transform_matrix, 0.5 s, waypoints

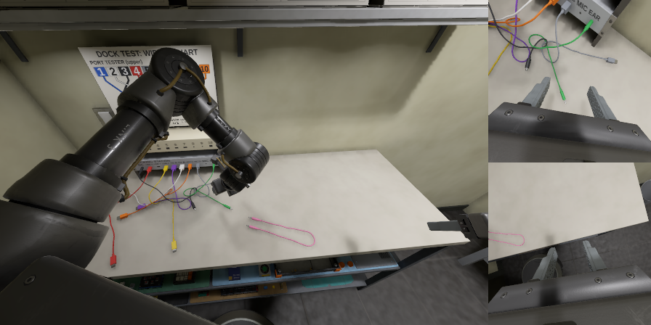R 473 -401 243, 41 14 -90, 34 -94 1, 50. L 518 220 123, 38 40 -83, 72 -69 0, 72. Base. Camera 130 22 655, 70 21 -69, 29 -96 0
right matrix: 0.847 0.341 0.409 0.473 0.310 -0.940 0.142 -0.401 0.432 0.006 -0.902 0.243; gripper: 0.050
left matrix: 0.575 0.724 0.381 0.518 0.603 -0.689 0.401 0.220 0.553 -0.001 -0.833 0.123; gripper: 0.072
base: 0.000 0.000 0.000

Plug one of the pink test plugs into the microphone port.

right matrix: 0.846 0.341 0.409 0.473 0.310 -0.940 0.142 -0.400 0.433 0.007 -0.902 0.244
left matrix: 0.301 0.934 0.194 0.486 0.785 -0.358 0.506 0.078 0.542 -0.001 -0.840 0.059
